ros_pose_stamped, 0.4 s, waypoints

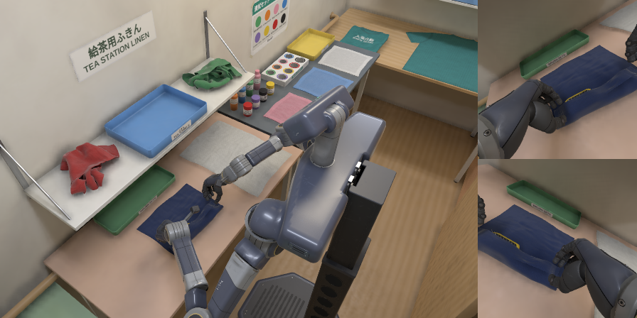R 438 -11 76, -6 23 -97, 100 -4 -7, 24, tips 15 27 124, 21 67 125, 4 66 125, -13 67 122, -27 69 110. L 451 206 74, -9 -22 -97, -99 12 6, 24, tips 15 -27 124, 21 -67 126, 4 -67 125, -13 -67 121, -27 -69 109. Base. Camera -138 729 1279, 36 -59 -72, -85 -52 0
right_pose: {position: {x: 0.4378, y: -0.0106, z: 0.0757}, orientation: {x: -0.720, y: -0.683, z: -0.060, w: 0.105}}
right_gripper: {position: 0.0245}
right_thumb: {thumb_x: 0.0150, thumb_y: 0.0270, thumb_z: 0.1240}
right_index: {index_x: 0.0209, index_y: 0.0667, index_z: 0.1250}
right_middle: {middle_x: 0.0040, middle_y: 0.0664, middle_z: 0.1251}
right_ring: {ring_x: -0.0128, ring_y: 0.0667, ring_z: 0.1217}
right_little: {little_x: -0.0275, little_y: 0.0687, little_z: 0.1096}
left_pose: {position: {x: 0.4512, y: 0.2061, z: 0.0744}, orientation: {x: 0.660, y: -0.742, z: 0.054, w: 0.109}}
left_gripper: {position: 0.0241}
left_thumb: {thumb_x: 0.0152, thumb_y: -0.0275, thumb_z: 0.1244}
left_index: {index_x: 0.0213, index_y: -0.0667, index_z: 0.1257}
left_middle: {middle_x: 0.0038, middle_y: -0.0666, middle_z: 0.1249}
left_ring: {ring_x: -0.0126, ring_y: -0.0666, ring_z: 0.1215}
left_little: {little_x: -0.0273, little_y: -0.0692, little_z: 0.1094}
base: {forward: 0.0000, left: 0.0000, turn_left: 0.000}

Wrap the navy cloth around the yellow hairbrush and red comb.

right_pose: {position: {x: 0.4286, y: -0.0062, z: 0.0783}, orientation: {x: -0.732, y: -0.669, z: -0.095, w: 0.087}}
right_gripper: {position: 0.0246}
right_thumb: {thumb_x: 0.0149, thumb_y: 0.0271, thumb_z: 0.1240}
right_index: {index_x: 0.0208, index_y: 0.0670, index_z: 0.1253}
right_middle: {middle_x: 0.0041, middle_y: 0.0661, middle_z: 0.1248}
right_little: {little_x: -0.0274, little_y: 0.0689, little_z: 0.1096}
left_pose: {position: {x: 0.4423, y: 0.2006, z: 0.0768}, orientation: {x: 0.668, y: -0.733, z: 0.084, w: 0.096}}
left_gripper: {position: 0.0240}
left_thumb: {thumb_x: 0.0152, thumb_y: -0.0271, thumb_z: 0.1246}
left_index: {index_x: 0.0211, index_y: -0.0660, index_z: 0.1249}
left_middle: {middle_x: 0.0039, middle_y: -0.0667, middle_z: 0.1250}
left_ring: {ring_x: -0.0126, ring_y: -0.0667, ring_z: 0.1214}
left_little: {little_x: -0.0272, little_y: -0.0691, little_z: 0.1094}
